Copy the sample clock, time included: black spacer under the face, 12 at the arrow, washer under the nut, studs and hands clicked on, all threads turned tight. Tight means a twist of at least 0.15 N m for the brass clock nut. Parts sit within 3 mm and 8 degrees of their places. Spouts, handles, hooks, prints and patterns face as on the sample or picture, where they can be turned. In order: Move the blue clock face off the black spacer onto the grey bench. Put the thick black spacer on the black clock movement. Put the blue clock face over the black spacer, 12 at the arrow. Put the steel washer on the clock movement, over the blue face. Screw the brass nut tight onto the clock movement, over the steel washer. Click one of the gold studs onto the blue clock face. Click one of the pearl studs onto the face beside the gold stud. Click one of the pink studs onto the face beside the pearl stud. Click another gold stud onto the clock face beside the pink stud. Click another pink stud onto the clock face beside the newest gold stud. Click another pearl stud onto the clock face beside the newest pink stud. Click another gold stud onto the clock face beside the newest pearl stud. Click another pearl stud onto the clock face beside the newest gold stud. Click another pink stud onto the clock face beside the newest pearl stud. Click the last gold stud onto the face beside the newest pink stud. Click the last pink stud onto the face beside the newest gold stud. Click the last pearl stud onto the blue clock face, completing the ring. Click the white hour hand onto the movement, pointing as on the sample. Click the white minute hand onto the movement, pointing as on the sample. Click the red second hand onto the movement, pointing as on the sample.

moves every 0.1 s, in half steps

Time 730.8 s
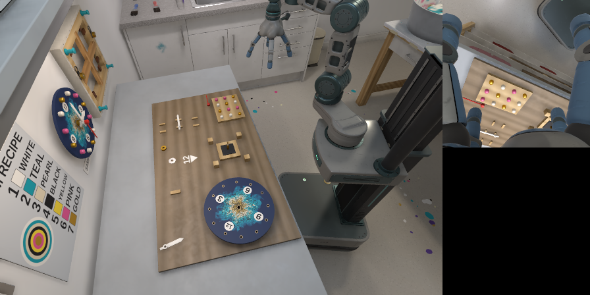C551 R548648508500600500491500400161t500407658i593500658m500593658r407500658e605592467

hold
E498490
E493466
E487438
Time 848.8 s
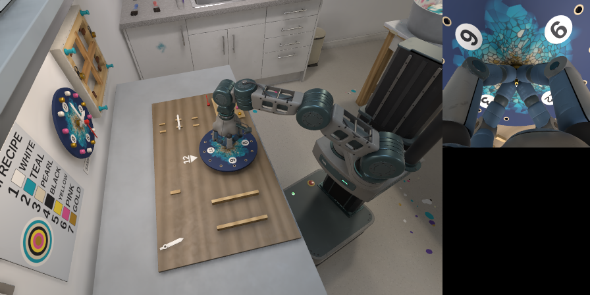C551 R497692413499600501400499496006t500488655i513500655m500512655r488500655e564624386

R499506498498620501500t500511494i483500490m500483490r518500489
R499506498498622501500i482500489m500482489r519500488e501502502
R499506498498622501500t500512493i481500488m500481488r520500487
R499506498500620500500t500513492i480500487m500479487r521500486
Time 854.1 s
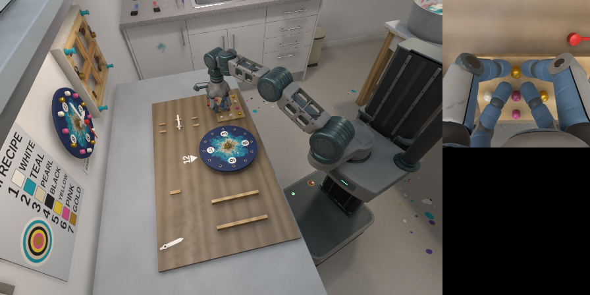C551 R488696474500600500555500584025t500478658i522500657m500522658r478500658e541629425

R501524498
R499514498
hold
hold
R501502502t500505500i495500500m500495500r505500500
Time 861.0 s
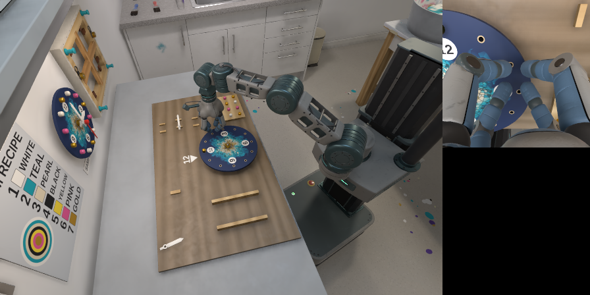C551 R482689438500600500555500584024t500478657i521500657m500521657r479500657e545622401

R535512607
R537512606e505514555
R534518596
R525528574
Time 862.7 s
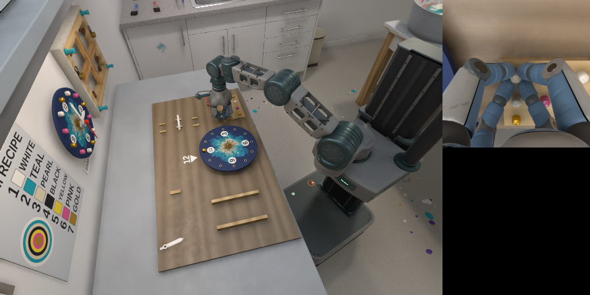C551 R490698463500600500554500584013t500484659i515500658m500516659r484500658e545626416

Rt500506496i492500495m500490495r508500496
hold
Rm500492496
hold
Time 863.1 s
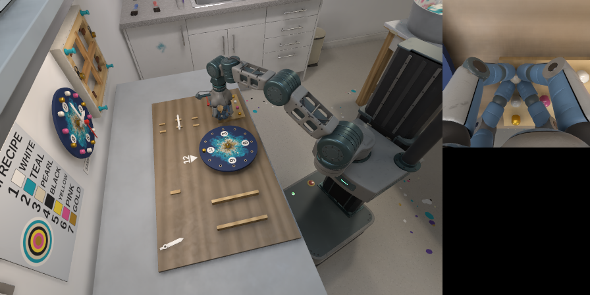C551 R490698463500600500554500584011t500485657i514500657m500515657r484500657e545626417

hold
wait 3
R502500499
R502492499
R501478498t500504498i494500497m500493497r506500497
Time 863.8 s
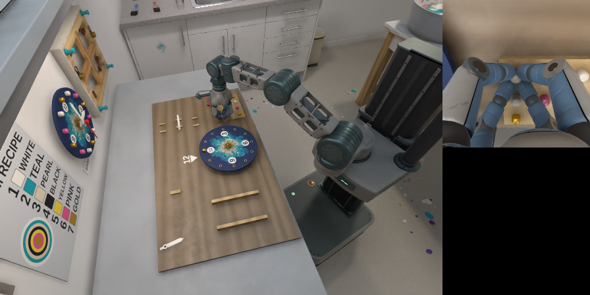C551 R491697463500600500555500584011t500485657i514500657m500515657r484500657e546626417

R498462494t500503499i495500498m500494498r505500498
R494454487
R482462459m500494497
R470474432t500504498
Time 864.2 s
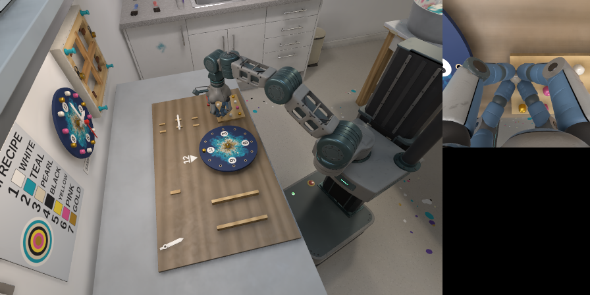C551 R488689457500600500555500584012t500485658i515500657m500515658r484500657e546623414

R462480411
R459484408e490498451
R462484409e489502453
R462484409e487502456
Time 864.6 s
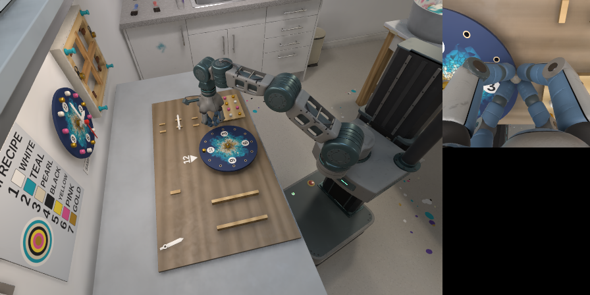C551 R480685438500600501555499584011t500485658i515500657m500515658r484500657e543622404

R463484413
R465486421
R472488437e489488476
R482492457
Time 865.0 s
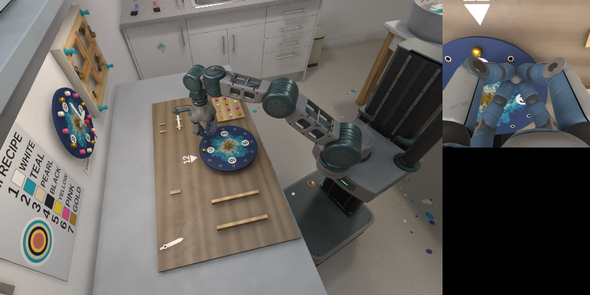C551 R473683423500600501555499584011t500485658i515500657m500515658r484500657e540621397

R490496480
R496498493
hold
hold
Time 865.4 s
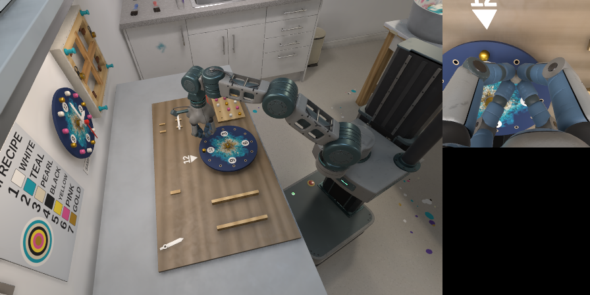C551 R473682421500600500554499584011t500485658i515500657m500515658r484500657e540620396

R501516502
R499530502
R501538502
R501536502
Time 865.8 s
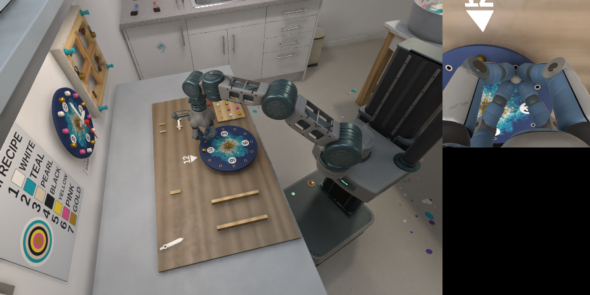C551 R472687422500600500555500584011t500485658i515500657m500515658r484500657e540622396

R502530499
R500524500
R500514500
hold
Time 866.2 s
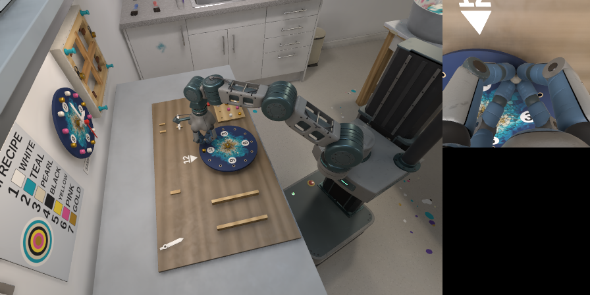C551 R473693421500600500555500584011t500485658i515500657m500515658r484500657e540623396

Rt500503499i495501497r506501497
hold
hold
R500498500t500509496i486501493m500485493r514501493
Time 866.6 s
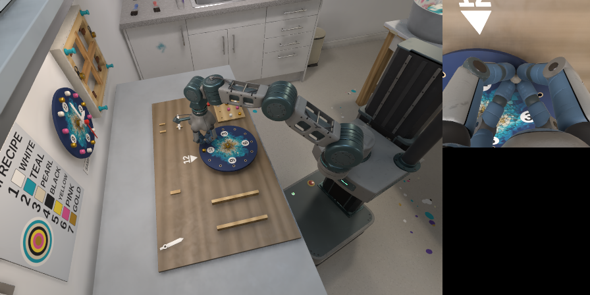C551 R473693421500600500555500584011t500485658i515500657m500515658r485500657e540623396

R500496500t500517490i475501484m500474483r525501484
R500496500t500524485i466501475m500465474r534501475
R502498499i466501475m500465474r534501475
R504508499t500520488i470501479m500469478r530501479
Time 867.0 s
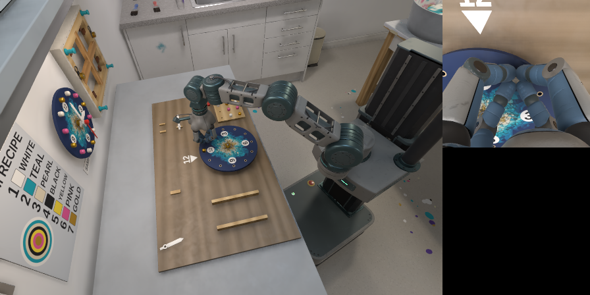C551 R473692421500600500555500584008t500487657i513500656m500513657r487500656e540623396

R506520498t500516491i475501484m500474483r525501484
R508526498t500512494i480501489m500479488r520501488
R508534498t500509496i486501493m500485492r514501492
R510534497t500507497i490500495m500489495r509500496
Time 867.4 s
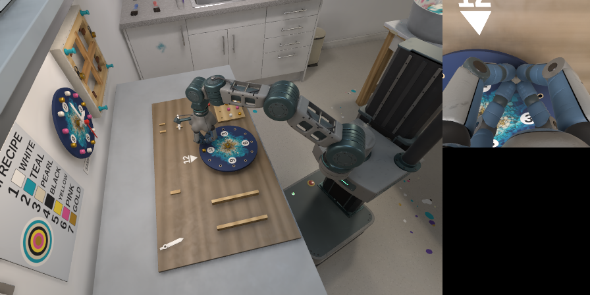C551 R473693421498600501554500584009t500486657i514500657m500514657r486500656e541623395

Rt500506497i491500495m500491495r507500496
R508534498
hold
Ri491500496
R506522498t500503499i495500498m500495498r504500499
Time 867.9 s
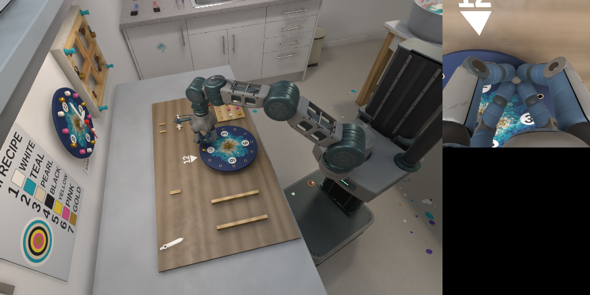C551 R473693421498600501554500584010t500486656i514500656m500514656r486500656e541623395

R502502499t500500501i500500501m500500501r500500501
R504480505t500498500i502500500m500502500r498500500
R508458512t500496500i504500500m500504500r496500500
R518456534t500496499i505500499m500504499
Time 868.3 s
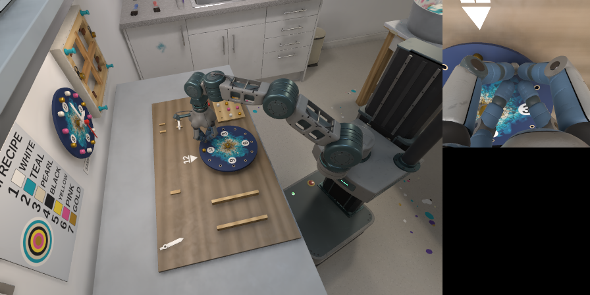C551 R474688423500600500554500584016t500482657i517500657m500517657r483500656e541621396

R531480566t500496500i505500500m500505500r496500500
R540504588t500497500r497500500e517496539
R544508596i502500501m500503501r497500501e516504543
R545510593i502500501
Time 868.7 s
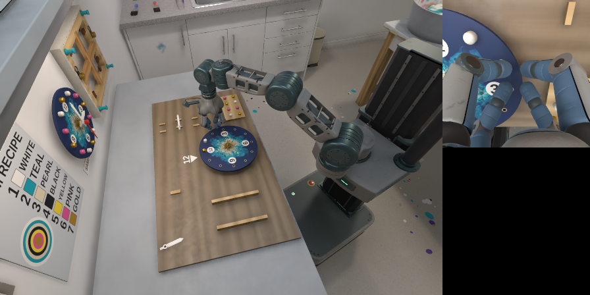C551 R482688441500600500554500584023t500479657i521500657m500521657r479500657e544620403

R545510593
R545510593500500500500t500499500
R545512593
R543512594
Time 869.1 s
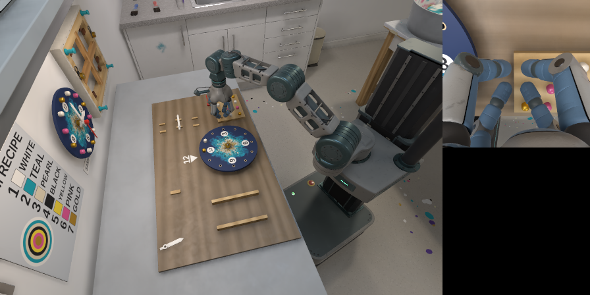C551 R492690461500600500554500584025t500478657i522500658m500521657r479500657e547620414

R543510594
R537516579e506514544
R529528556e506520529
R518536532
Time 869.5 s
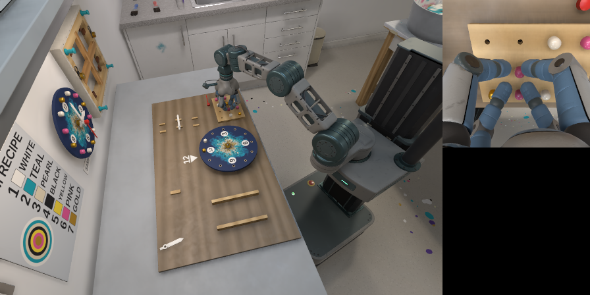C551 R499694475500600500554500584025t500478657i522500658m500521657r479500657e548622423

R506536513
R501524504
R499512498
hold
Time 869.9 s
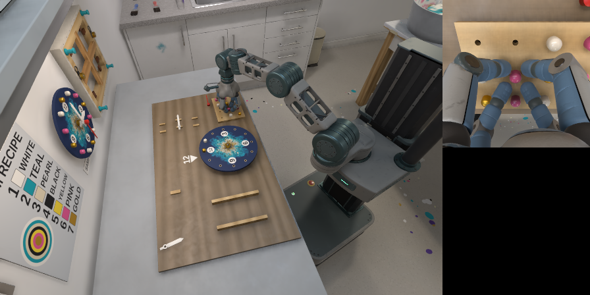C551 R499698477500600500554500584025t500478657i522500657m500521657r479500657e548624424

Rm500501500r499500500
hold
Rt500504500i495500500m500496500r504500500
hold
Rt500504500i495500500m500495500
Rt500504500i495500500m500495500r504500500
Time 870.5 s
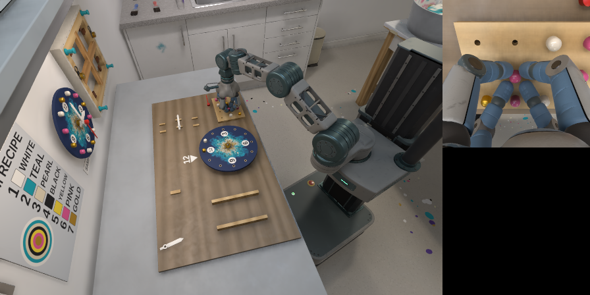C551 R499698477500600500554500584018t500482657i518500657m500518657r482500657e548624424

R499502496t500504500i495500500m500495500r504500500
Rt500504500i495500500m500495500r504500500
Rt500500499i498500499m500499499r501500499
Rt500503498i494500497m500494497r506500497
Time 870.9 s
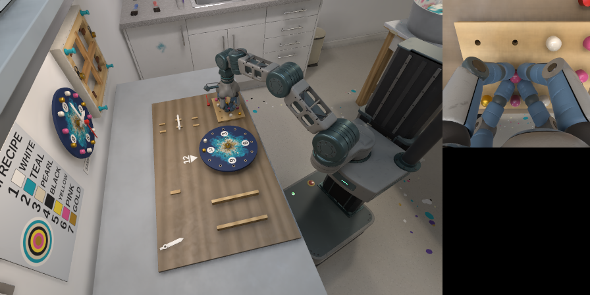C551 R499698477500600500555500584013t500484658i515500658m500515658r483500658e548624424

Rt500505497i492500495m500492495r508500495
Ri493500496m500493496r507500496
hold
Rt500504498m500494497
hold
